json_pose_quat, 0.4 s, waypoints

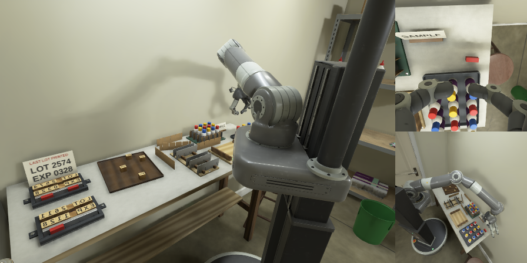R 137 -719 135, -4 -4 -100, -70 -71 6, 21, tips 0 -23 158, 30 124 157, 0 21 160, -30 125 157. Base. Camera 186 667 571, 15 -91 -39, -98 -18 6
{"arm": {"position": [0.137, -0.719, 0.135], "rotation": [0.027, 0.924, -0.381, -0.012], "gripper": 0.021, "thumb": [0.000, -0.023, 0.158], "index": [0.030, 0.124, 0.157], "middle": [0.000, 0.021, 0.160], "ring": [-0.030, 0.125, 0.157]}, "base": [0.000, 0.000, 0.000]}

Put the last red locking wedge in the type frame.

{"arm": {"position": [0.125, -0.742, 0.134], "rotation": [0.026, 0.923, -0.385, -0.012], "gripper": 0.039, "thumb": [0.000, -0.032, 0.158], "index": [0.030, 0.125, 0.157], "middle": [0.000, 0.030, 0.160]}}
